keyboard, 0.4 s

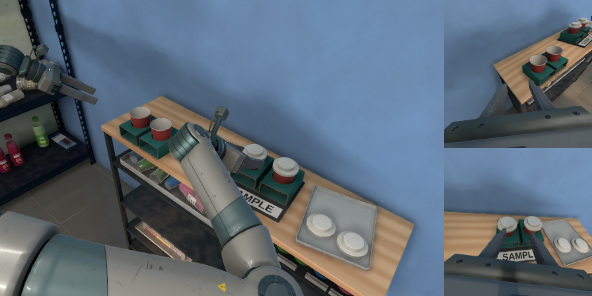R 107 573 678, 58 59 57, 70 1 -72, 64. L -417 595 997, 75 59 29, 36 0 -93, 60. Base. Camera 724, 4 63 78, 100 -6 0

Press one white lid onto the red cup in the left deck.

R> d88 f10 s54 e10
